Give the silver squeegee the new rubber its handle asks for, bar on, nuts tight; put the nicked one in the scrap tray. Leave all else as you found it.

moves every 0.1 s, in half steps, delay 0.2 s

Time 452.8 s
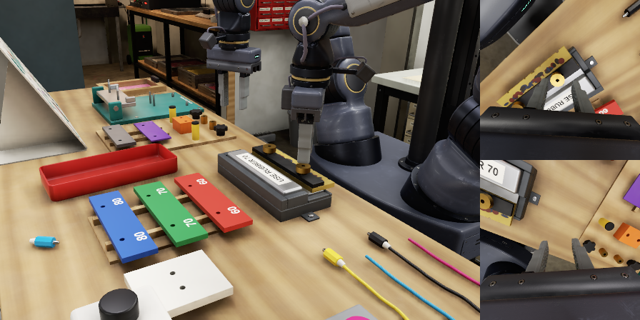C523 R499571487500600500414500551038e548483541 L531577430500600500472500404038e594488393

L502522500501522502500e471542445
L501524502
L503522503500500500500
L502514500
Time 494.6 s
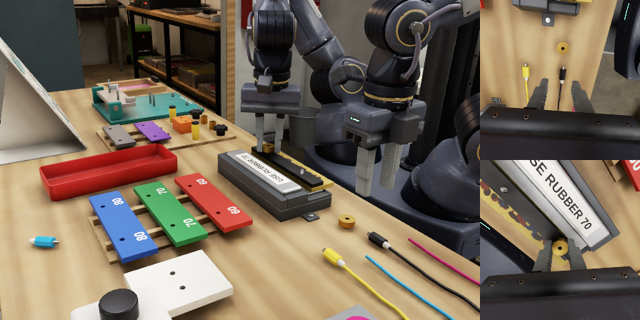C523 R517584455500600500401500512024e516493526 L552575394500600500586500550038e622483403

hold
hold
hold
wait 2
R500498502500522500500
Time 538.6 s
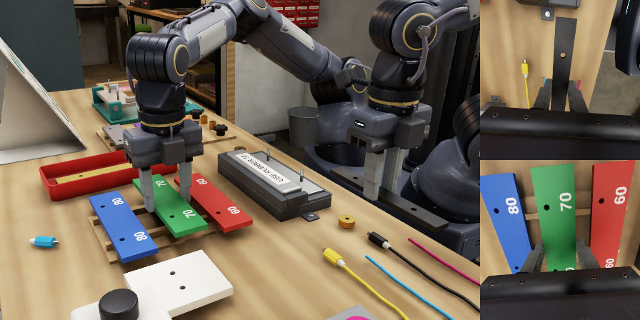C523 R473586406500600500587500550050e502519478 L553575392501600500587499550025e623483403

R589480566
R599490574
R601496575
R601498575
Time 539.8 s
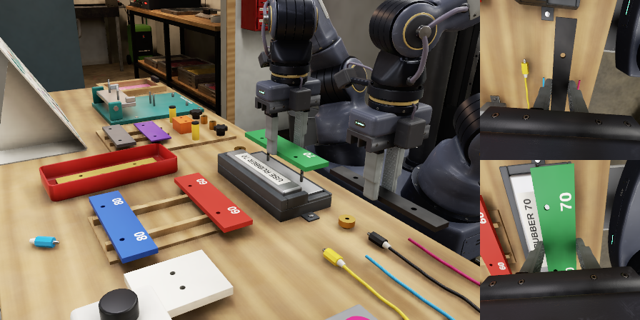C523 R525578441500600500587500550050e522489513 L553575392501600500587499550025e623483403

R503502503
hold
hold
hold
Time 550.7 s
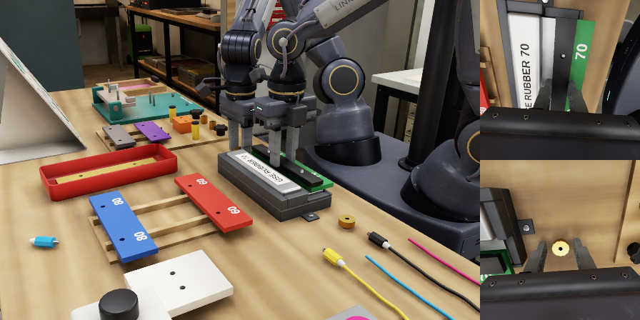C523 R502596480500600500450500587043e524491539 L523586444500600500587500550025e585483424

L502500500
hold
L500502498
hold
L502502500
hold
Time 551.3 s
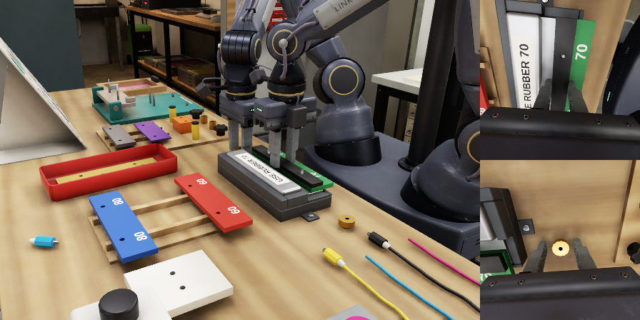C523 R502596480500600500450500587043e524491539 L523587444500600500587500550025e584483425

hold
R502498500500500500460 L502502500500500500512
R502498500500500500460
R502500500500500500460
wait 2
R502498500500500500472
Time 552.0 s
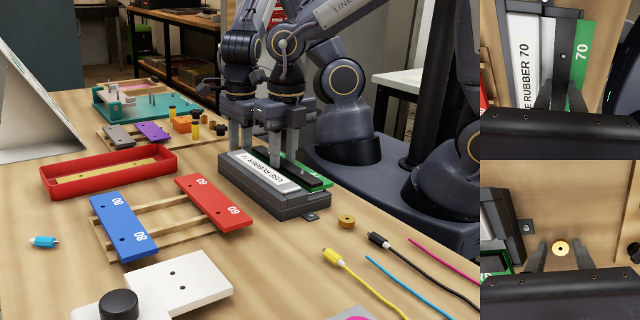C523 R502596480500600500450500586035e524491539 L523587444500600500587500550032e584483425

hold
hold
L502492499
L502482499
L502472500
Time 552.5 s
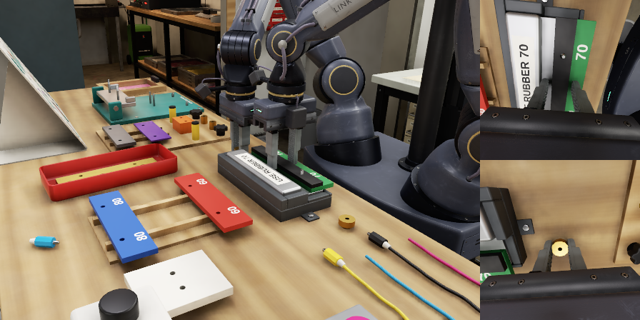C523 R502596480500600500450500586024e524491539 L523587444500600500587500550037e584483425

L504466501
R502486499 L509466490500488500500
R502466499 L520470470500466500500
R502442499500488502500 L537480445500438500500
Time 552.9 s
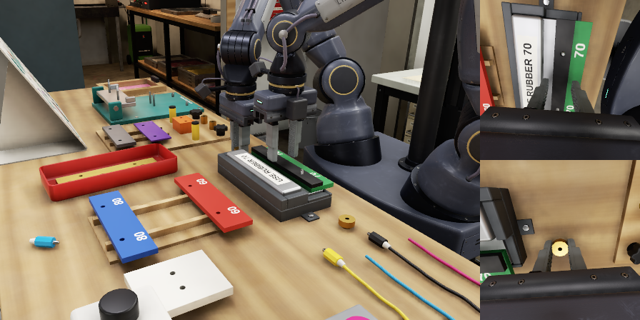C523 R502596480500600500450500587024e524491539 L523582444500600500587500550037e587482424

R505424497500462500500 L551492422500410500500
R519426474500438500500 L558500407500392500500
R541448434500418500500 L562502402500386500500
R557474405500414500500 L561508404500390500500e555498477
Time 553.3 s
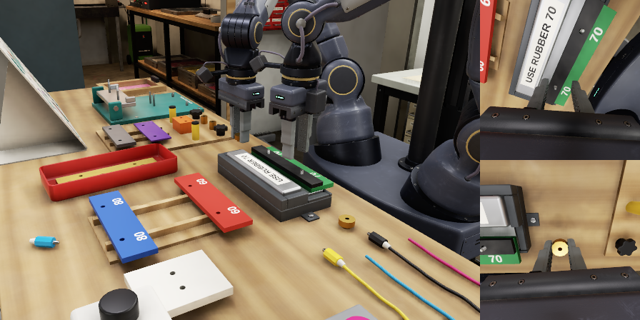C523 R503585480500600500440500580024e533488541 L529578433500600500559500581037e596480419

R563490396500418498500 L558520407500392500500
R555504415500436500500e416536442 L548526425500410500500
R537518443498458500500e438530451 L537528445499432498500
R519518474498480500500 L522520469499462498500
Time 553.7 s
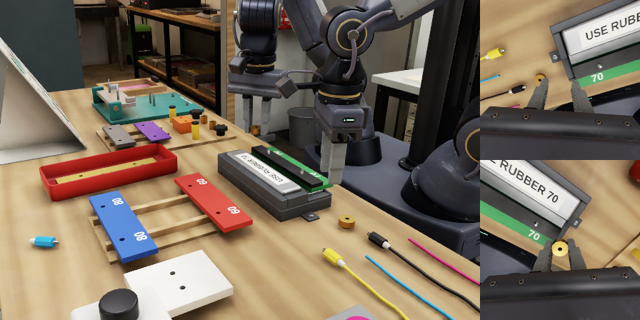C523 R512578463500600500405500532024e522491535 L541580413500600500482499598037e608480413

R508510492500492500500 L509508488498484500500
R502502499500498500500
hold
L501500502500502500500
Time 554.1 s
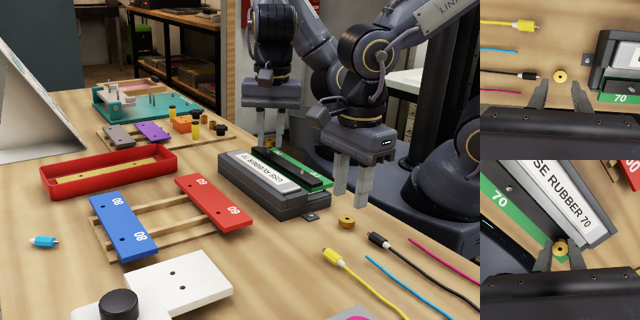C523 R517581454500600500401500512024e513495527 L546585404500600500450500587037e609480412

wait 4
L501498502
hold
hold
hold
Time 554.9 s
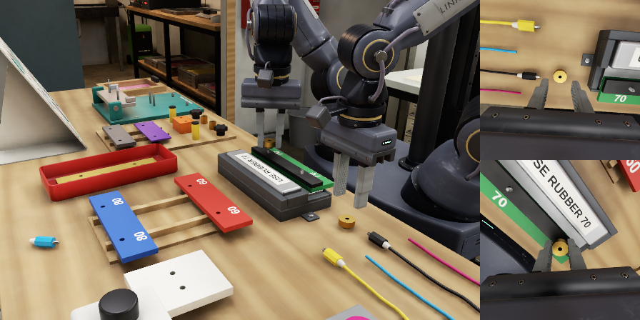C523 R517581454500600500401500512024e513495527 L546585405500600500450500587037e609480412

R500500500
R499502498
R500504498
R502506500
R501508502
R501506502
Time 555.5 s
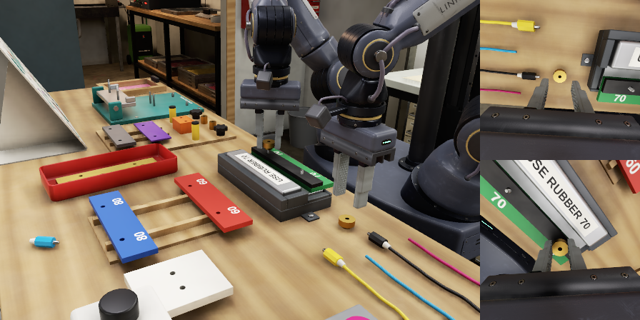C523 R517582454500600500401500512024e512496527 L546585405500600500450500587037e609480412

R502504500
hold
hold
R500500500500550500500
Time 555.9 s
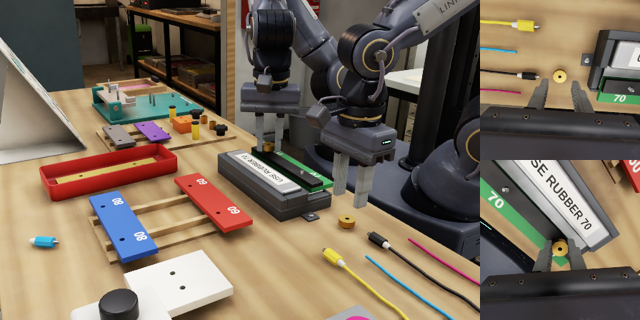C523 R517583454500600500401500512024e512496527 L546584405500600500450500587037e609480412

R500500500500600500500
R500500500500624502500
R500500502500622500500
R500500502500622500500
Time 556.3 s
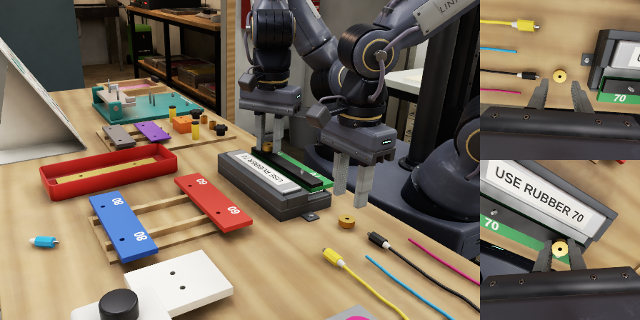C523 R517583454500600500417500555024e515494526 L546584405500600500450500587037e609480412

R500500502502624500500
R500500502502622500500
R501500502501622502500
R501500502501622502500
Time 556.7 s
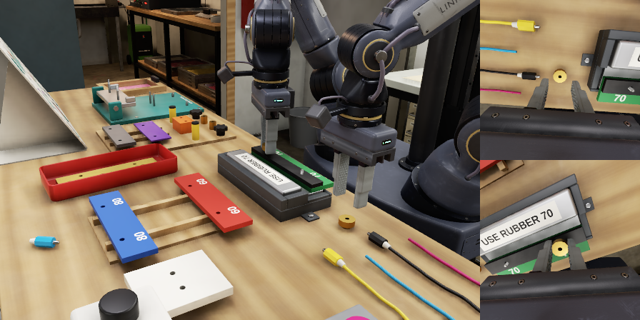C523 R517583454501600500490500600024e520490524 L546585405500600500450500587037e609480412

R501500502500624500500
R501500502500626500500
R501500502502624500500
R502500500502624500500
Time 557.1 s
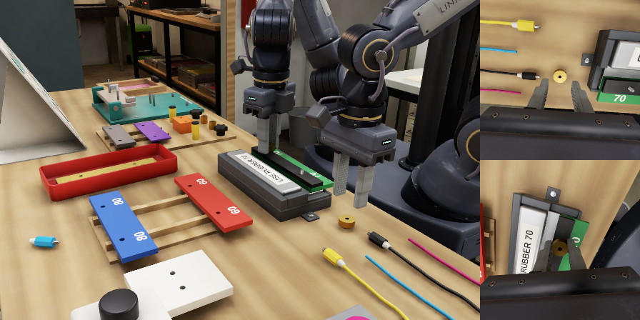C523 R517583455500600500572500570024e525487523 L546585405500600500450500587037e609480412

R502500500500624500500
R502500500500624500500
R502500500500626500500
R502500500500624500500
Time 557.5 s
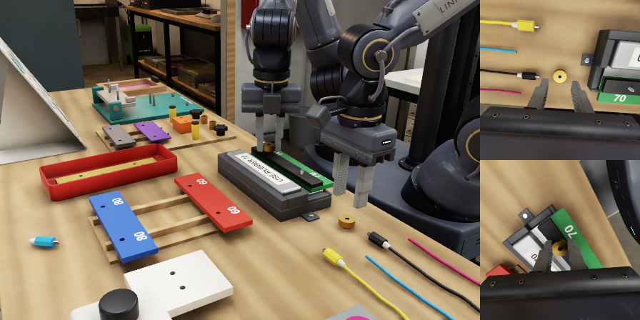C523 R517583455500600500599500488024e529485521 L546585405500600500450500587037e609480412

R502500500500622500500
R502500500500622500500
R502500500500622500500
R502500500500622500500
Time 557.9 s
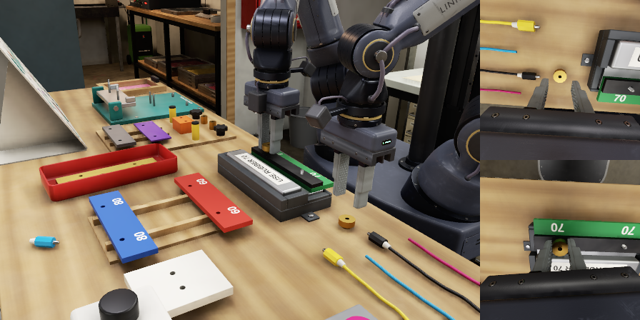C523 R517584455500600500551500414024e532484520 L546585405500600500450500587037e609480412

R502500500500624500500
R500500500500624500500
R500500500500624500500
R500500500500624500500
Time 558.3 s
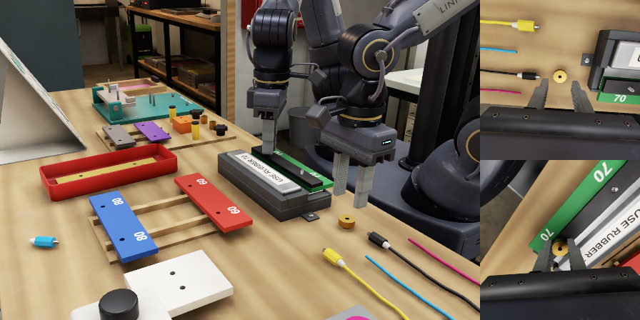C523 R517584454500600500466500406024e535483518 L546585405500600500450500587037e609480412

R500500500500624500500e508498494
R500500500500624500500
R500500500500616500500
R500500500500590500500
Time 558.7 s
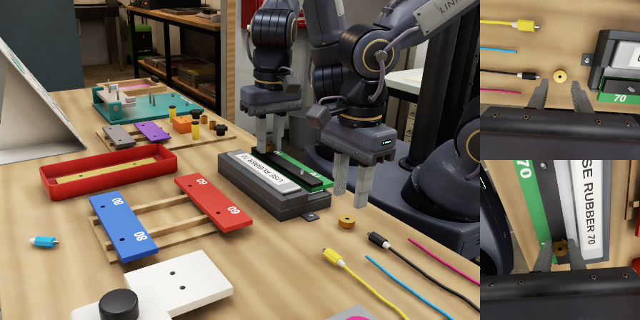C523 R517584454500600500405500468024e538482516 L546585405500600500450500587037e609480412

R500500500500556500500e517496488
R502500500500538500500e540492473
R502500500500536500500e559490461
R502500500500536500500e565492455
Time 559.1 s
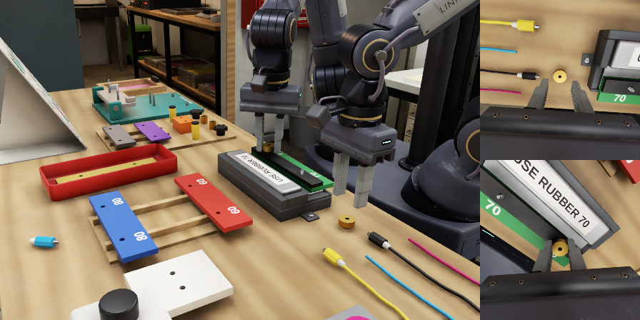C523 R517584454500600500403500526024e541481515 L546585405500600500450500587037e609480412

R502500500500534500500e566496453
R500500500500530500500e559500455
R500500500500518500500
hold
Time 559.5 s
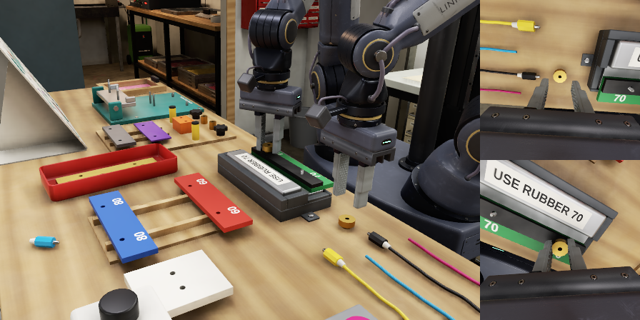C523 R517584454500600500413500549024e554479506 L546585405500600500450500587037e609480412

hold
R500500500500500500514
hold
R500500500500498500500
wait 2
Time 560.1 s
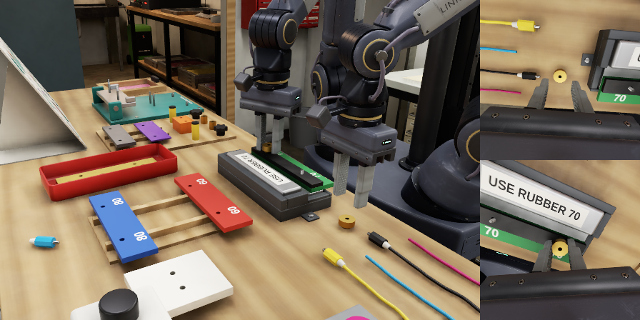C523 R517584454500600500416500555024e558479503 L546584405500600500450500587037e609480412

hold
R503498503500484500500e505500495
R503498503500440500500
R503500503500400500500e480500514
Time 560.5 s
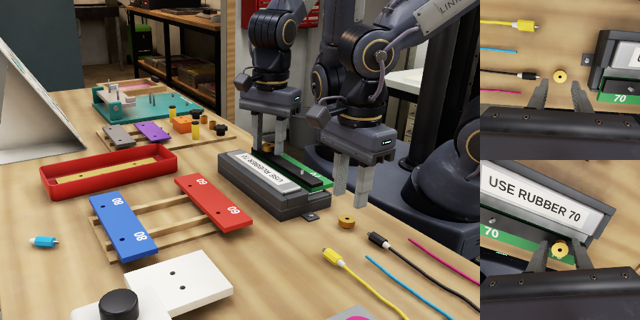C523 R516584454500600500416500554038e558479503 L546585405500600500450500587037e609480412

R501500502500382500500
R502498500500378500500
R502498500500378500500
R500498502500378500500
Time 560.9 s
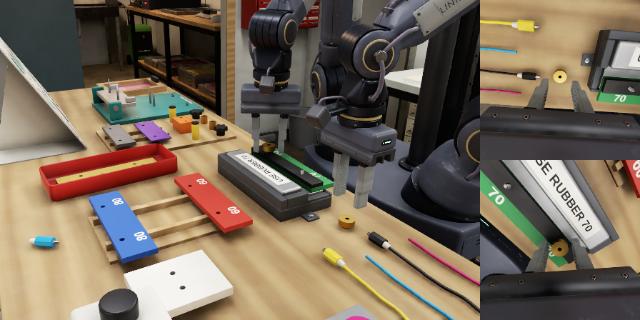C523 R517584454500600500400500495038e555479505 L546585405500600500450500587037e609480412

R501498502500378500500
R502498500500376498500
R502500500500378498500
R501500502500376500500
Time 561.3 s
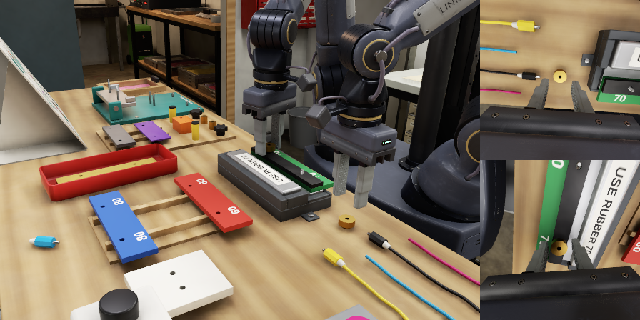C523 R517584454500600500441500419038e548480510 L546585405500600500450500587037e609480412

R503498503500378500500
R501498502500378500500
R500498500500380500500
R502500500500380498500
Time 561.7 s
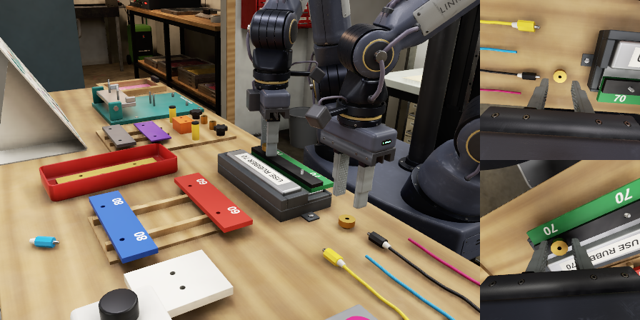C523 R517584454500600500528500404038e544481513 L546585405500600500450500587037e609480412

R502498500500378498500
R501498502500374500500
R501498502498376500500
R501500502500378500500
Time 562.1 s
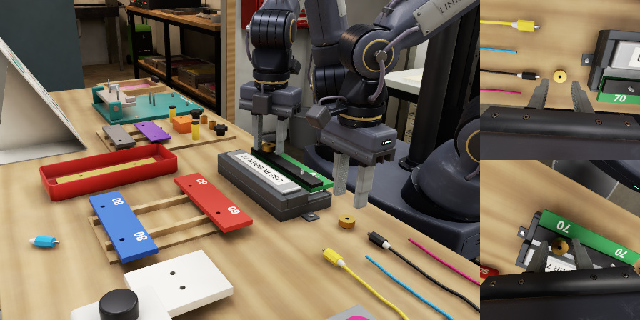C523 R517584454500600501587500450038e540481515 L546585405500600500450500587037e609480412

R502500500500378500500
R502500500500376500500
R501498502500376500500
R501498502500376500500
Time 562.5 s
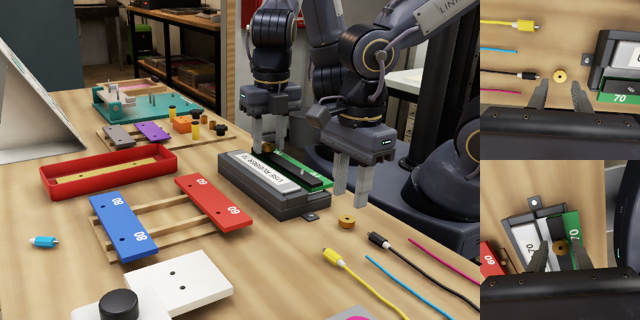C523 R517584454500600500588500548038e536483517 L546585405500600500450500587037e609480412

R502500500500378500500
R502500500500378500500
R502498500500378500500e492504506
R501498502500378500500
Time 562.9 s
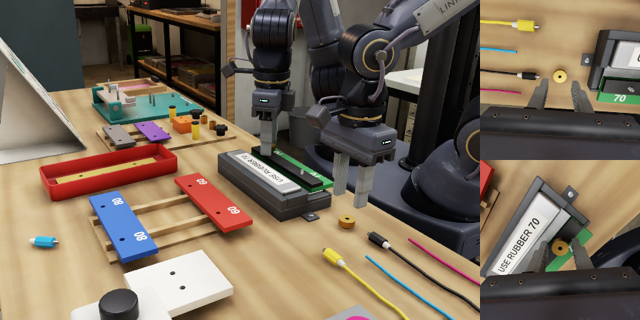C523 R517584454500600500517500599038e533484519 L546585405500600500450500587037e609480412

R502498500500378500500
R501500502500386498500
R502500500499418498500
R502498500498448500500
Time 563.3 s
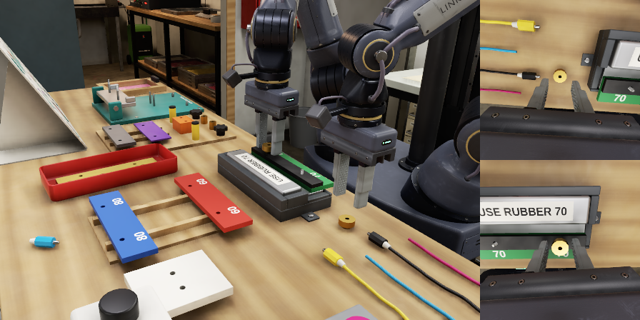C523 R517583454500600500435499576038e531485520 L546585405500600500450500587037e609480412

R502498500500466502500
R501498502500468500500
R502500500500468500500e467516510
R502500500500466500500e437534521
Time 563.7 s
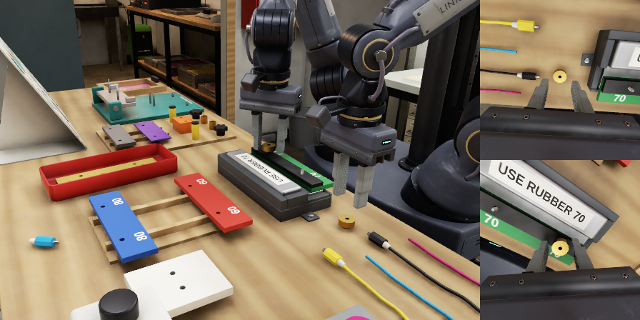C523 R517583454500600500408500538038e529486521 L546584405500600500450500587037e609480412

R501500502500468500500e423544526
R500498502500480500500e448534520
R502498500500494500500
R504498499
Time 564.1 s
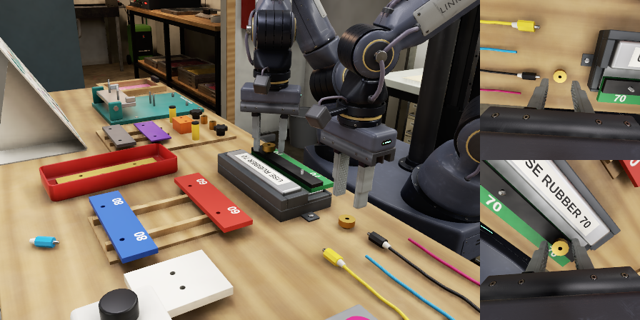C523 R517584454500600500401500515038e518491525 L546585405500600500450500587037e609480412

hold
R502498500500500500462
hold
hold
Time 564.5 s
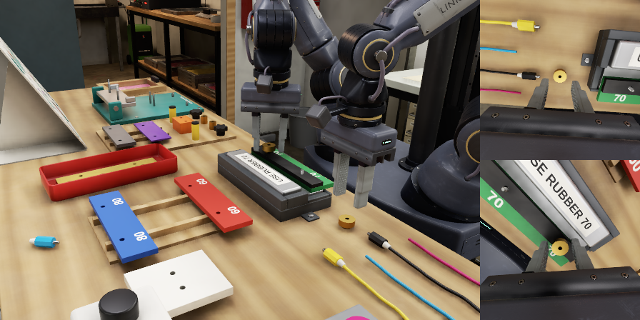C523 R517583454500600500401500512038e516493526 L546585405500600500450500587037e609480412

hold
hold
hold
R502500500500506500500
R502500500500544500500
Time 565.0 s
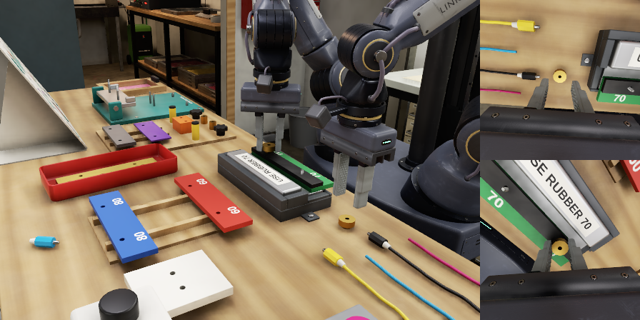C523 R517583454500600500401500512026e516493526 L546585405500600500450500587037e609480412

R502500500500590500500
R504500499500616500500
R504500499500622502500
R504500499500626502500
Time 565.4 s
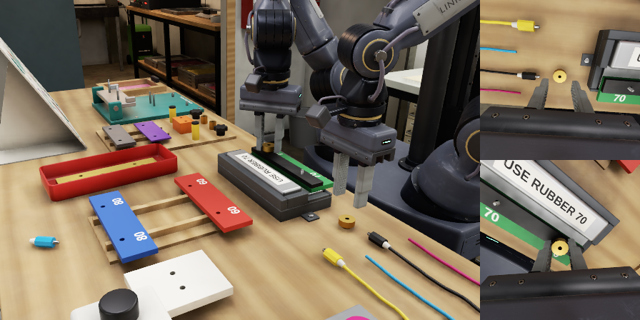C523 R517583454500600500410500543026e518492525 L546584405500600500450500587037e609480412

R504500501500622500500
R502500500500624500500
R502500500500622500500
R502500500500626500500
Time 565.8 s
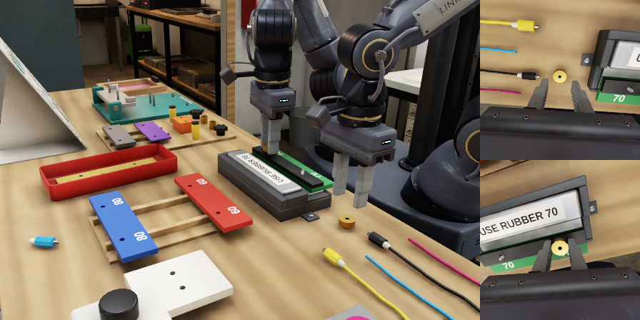C523 R517583454500600500477500597026e523489523 L546585405500600500450500587037e609480412

R502500500500624500500
R502500500500624500500
R502500500500622500500
R502500500502622500500
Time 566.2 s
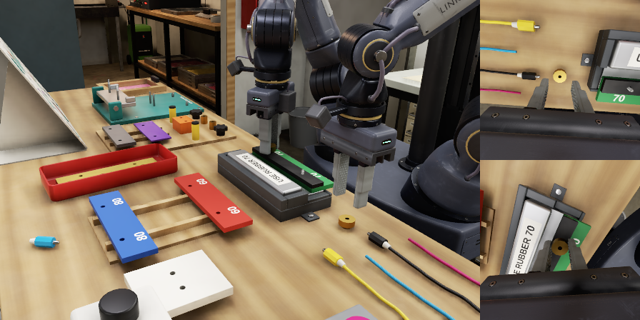C523 R517583454500600500562500578026e527486522 L546585405500600500450500587037e609480412

R502500500502624500500
R502500500500624500500
R502500500500624500500
R502500500500624500500
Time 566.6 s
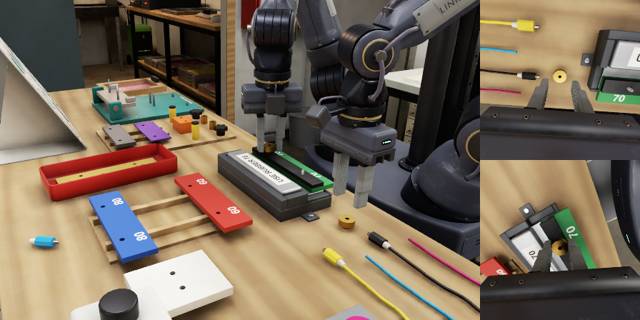C523 R517583454500600500600500501026e531485520 L546585405500600500450500587037e609480412

R502500500500622500500
R502500500500622500500
R502500500500624502500
R502500500500624500500
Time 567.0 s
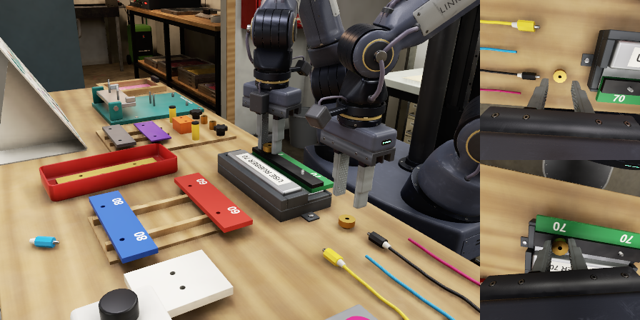C523 R517584454500600500563500422026e534484518 L546585405500600500450500587037e609480412

R502500500500624500500
R502500500502620500500
R502500500502624500500
R502500500500624500500
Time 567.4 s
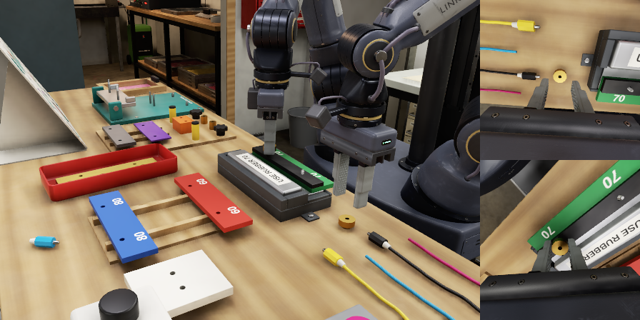C523 R517584454500600500479500402026e537483517 L546585405500600500450500587037e609480412

R502500500500624500500
R502500500500622500500
R502500500500618500500
R502500500500594500500
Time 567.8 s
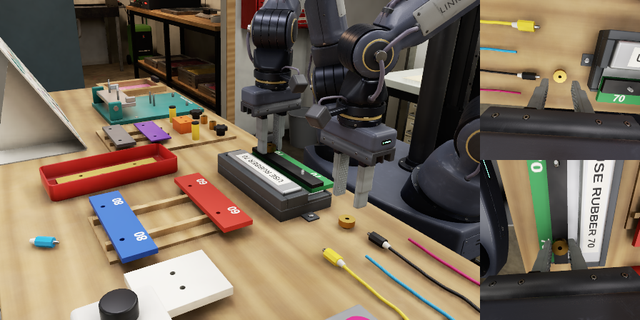C523 R517584454500600500410500456026e540482515 L546585405500600500450500587037e609480412

R502500500500562500500
R502502500502544500500e533492475
R502502500502542500500e562490458
R502502500500542500500e577492447 L502500500
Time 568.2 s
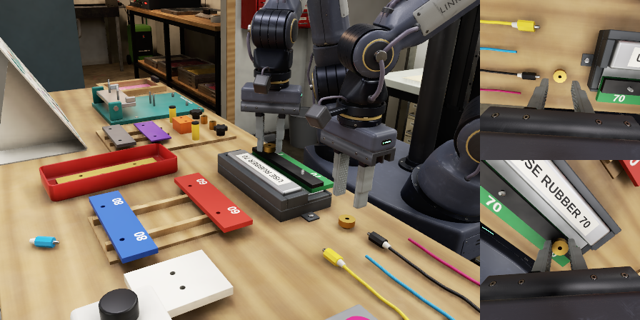C523 R517584454500600500403500523026e543481514 L546585405500600500450500587037e609480412

R502500500500538500500e575498449
R502500500500524500500
hold
hold
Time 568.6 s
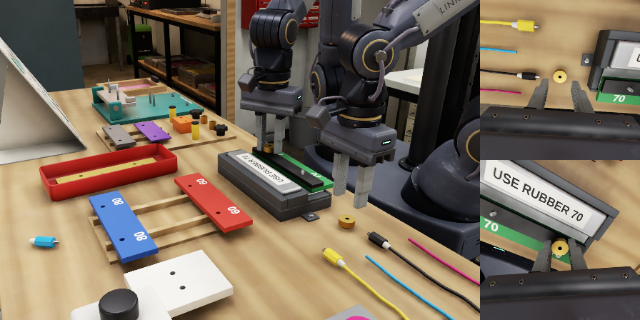C523 R517584454500600500414500550026e556479504 L546585405500600500450500587037e609480412

R502500500500500502512
hold
hold
hold
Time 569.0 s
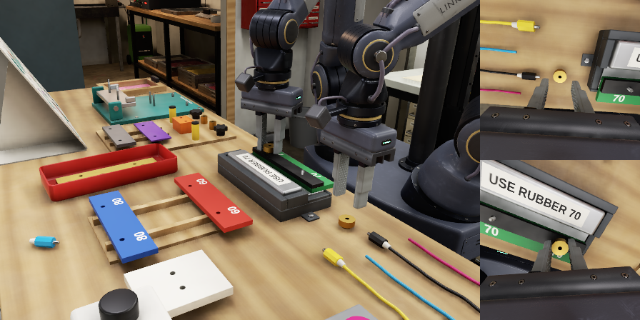C523 R517584454500600500416500554026e558479503 L546585405500600500450500587037e609480412

hold
hold
R501498502500492500500e506500493
R501498502500450500500e501500496
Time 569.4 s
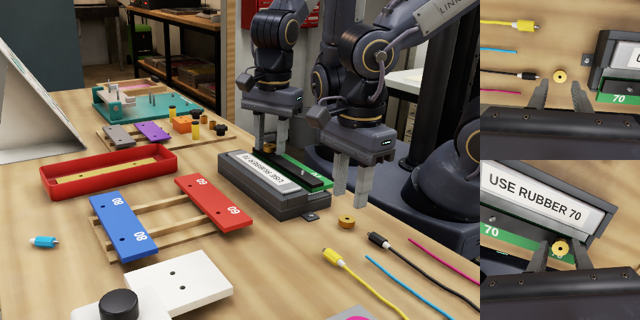C523 R517584454500600500416500554038e558480503 L546585405500600500450500587037e609480412

R501500502500404500500
R500500502500382500500
R500498502500378500500
R501498502500378500500
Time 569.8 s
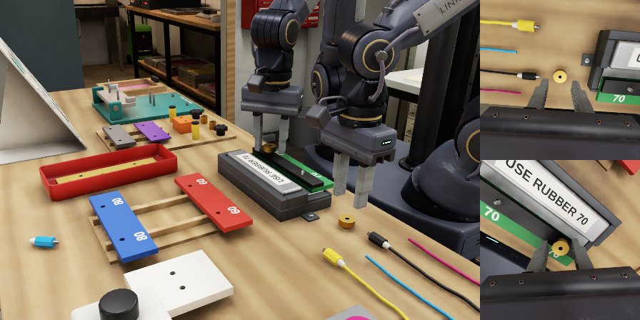C523 R518584454500600500402500522038e557479504 L546585405500600500450500587037e609480412

R501498502500376500500
R502500500500376500500
R502500500500378500500
R502498500500376498500
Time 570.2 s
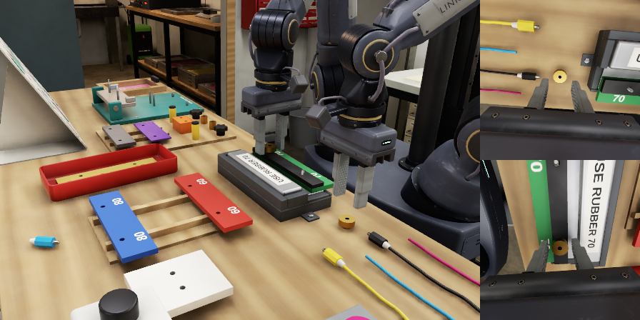C523 R517584454500600500422500437038e550479509 L546585405500600500450500587037e609480412

R501498502500378498500
R501498502500378500500
R501500502500378500500
R502500500500378500500
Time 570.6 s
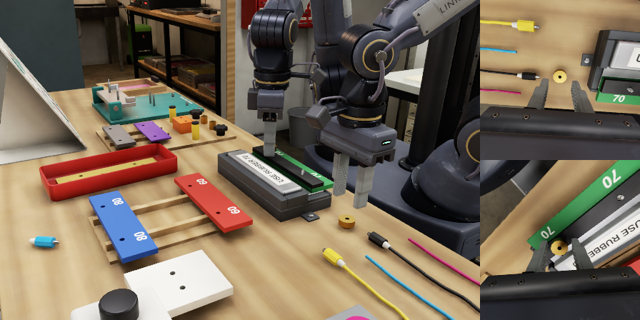C523 R517584454500600500500500400038e545480512 L546585405500600500450500587037e609480412

R502498500500378500500
R502498500500376500500
R501498502500376500500
R501500502500376500500
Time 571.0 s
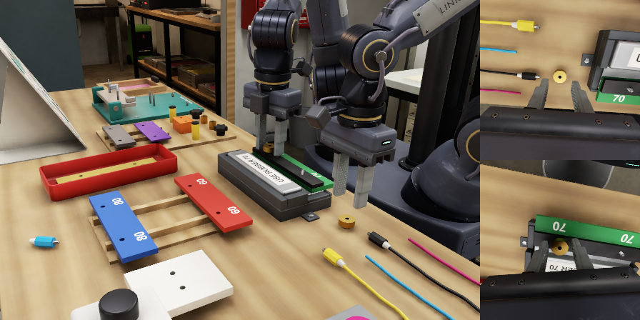C523 R517584454500600500570500429038e541481514 L546585405500600500450500587037e609480412

R502500500500380500500
R502500500500376498500
R500498500500378500500
R500498502500376500500
